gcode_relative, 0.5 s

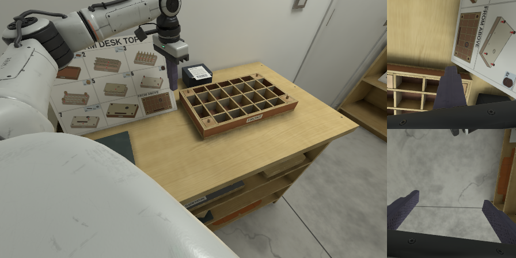R 335 -368 161, 0 0 -100, 53 85 0, 128. L 496 473 124, 3 5 -100, 15 99 5, 0. Base. Head 41 46. Camera 131 53 467, 52 46 -72, 66 -75 0

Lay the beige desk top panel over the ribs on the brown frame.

T2 G91 G1 X-87.9 Y55.0 Z7.4 A0.4 B-2.8 C21.3 S0.4
